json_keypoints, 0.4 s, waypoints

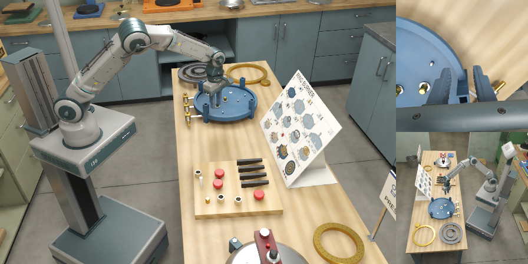R 473 415 131, 1 1 -100, -23 -97 -1, 31. Base. Camera 1044 -694 922, -41 68 -60, 87 49 -5
{"arm": {"points": [472.7, 414.3, 250.7, 479.2, 439.5, 130.8, 467.5, 390.3, 130.5]}, "base": [0.0, 0.0, 0.000]}

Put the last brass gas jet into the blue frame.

{"arm": {"points": [534.1, 274.8, 244.5, 530.8, 300.5, 124.7, 536.5, 250.2, 124.4]}}
